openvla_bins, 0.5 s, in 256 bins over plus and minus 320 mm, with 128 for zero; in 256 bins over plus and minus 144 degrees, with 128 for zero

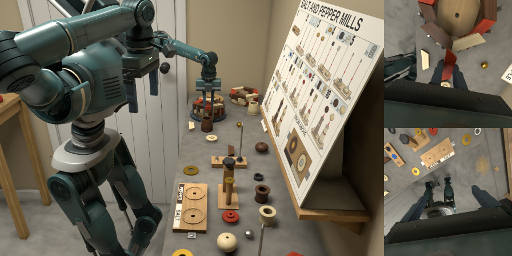R -121 -74 796, 0 89 46, -31 43 -85, 110. L 75 -108 1436, 1 90 44, 100 2 -8, 23. Base. Camera 662, 0 -89 -45

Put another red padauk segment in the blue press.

128 128 128 128 128 128 255 109 112 163 128 127 127 0 128 128 128
